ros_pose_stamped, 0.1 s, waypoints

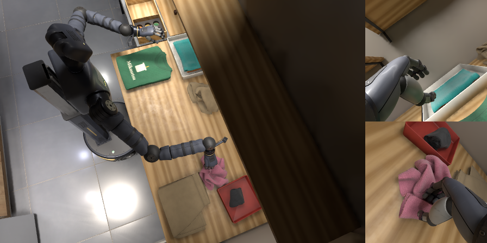R 496 -651 808, 1 20 -98, -6 -98 -20, 32, tips 15 24 124, 21 71 125, 4 71 125, -12 71 122, -27 74 109. L 561 173 952, 63 -32 -71, -64 31 -71, 45, tips 15 -17 125, 21 -77 125, 4 -77 125, -13 -78 122, -28 -80 109. Base. Camera 172 -705 2136, 21 25 -95, 88 -47 7
right_pose: {position: {x: 0.4960, y: -0.6513, z: 0.8078}, orientation: {x: -0.994, y: 0.030, z: -0.001, w: 0.102}}
right_gripper: {position: 0.0320}
right_thumb: {thumb_x: 0.0152, thumb_y: 0.0238, thumb_z: 0.1241}
right_index: {index_x: 0.0206, index_y: 0.0707, index_z: 0.1255}
right_middle: {middle_x: 0.0042, middle_y: 0.0710, middle_z: 0.1249}
right_ring: {ring_x: -0.0125, ring_y: 0.0714, ring_z: 0.1218}
right_little: {little_x: -0.0271, little_y: 0.0736, little_z: 0.1090}
left_pose: {position: {x: 0.5614, y: 0.1726, z: 0.9522}, orientation: {x: -0.489, y: 0.784, z: -0.326, w: 0.199}}
left_gripper: {position: 0.0453}
left_thumb: {thumb_x: 0.0152, thumb_y: -0.0166, thumb_z: 0.1247}
left_index: {index_x: 0.0209, index_y: -0.0769, index_z: 0.1252}
left_middle: {middle_x: 0.0043, middle_y: -0.0770, middle_z: 0.1253}
left_ring: {ring_x: -0.0129, ring_y: -0.0782, ring_z: 0.1216}
left_little: {little_x: -0.0277, little_y: -0.0798, little_z: 0.1093}
base: {forward: 0.0000, left: 0.0000, turn_left: 0.000}

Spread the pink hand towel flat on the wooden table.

right_pose: {position: {x: 0.4958, y: -0.6505, z: 0.7998}, orientation: {x: -0.995, y: 0.030, z: -0.001, w: 0.100}}
right_gripper: {position: 0.0316}
right_thumb: {thumb_x: 0.0151, thumb_y: 0.0236, thumb_z: 0.1245}
right_index: {index_x: 0.0216, index_y: 0.0703, index_z: 0.1256}
right_middle: {middle_x: 0.0042, middle_y: 0.0713, middle_z: 0.1246}
right_ring: {ring_x: -0.0125, ring_y: 0.0713, ring_z: 0.1219}
right_little: {little_x: -0.0272, little_y: 0.0734, little_z: 0.1090}
left_pose: {position: {x: 0.5623, y: 0.1728, z: 0.9522}, orientation: {x: -0.495, y: 0.782, z: -0.322, w: 0.199}}
left_gripper: {position: 0.0456}
left_thumb: {thumb_x: 0.0153, thumb_y: -0.0163, thumb_z: 0.1247}
left_index: {index_x: 0.0209, index_y: -0.0771, index_z: 0.1252}
left_middle: {middle_x: 0.0043, middle_y: -0.0765, middle_z: 0.1253}
left_ring: {ring_x: -0.0129, ring_y: -0.0781, ring_z: 0.1215}
left_little: {little_x: -0.0277, little_y: -0.0796, little_z: 0.1094}
